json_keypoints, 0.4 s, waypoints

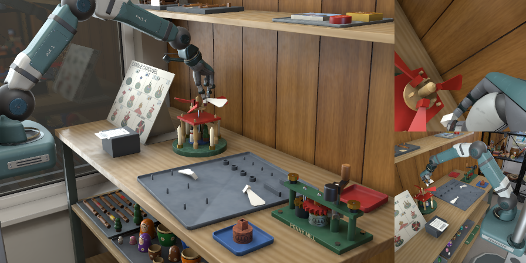R 715 12 219, -1 -18 -98, 97 25 -6, 1, tips 15 35 124, 16 57 125, 7 45 63. Base. Camera -173 -1428 637, 48 82 -31, 86 -51 -3
{"arm": {"points": [716.4, 33.4, 336.6, 704.8, 8.9, 219.3, 724.9, 14.1, 218.1], "thumb": [14.9, 35.5, 123.7], "index": [15.9, 57.2, 125.2], "middle": [6.8, 45.3, 62.6]}, "base": [0.0, 0.0, 0.000]}

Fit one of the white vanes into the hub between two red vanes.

{"arm": {"points": [719.3, 68.1, 336.8, 717.3, 45.0, 218.7, 736.4, 50.9, 218.9], "thumb": [15.9, 47.0, 119.8], "index": [17.7, 46.1, 120.9], "middle": [6.8, 45.3, 62.4]}}
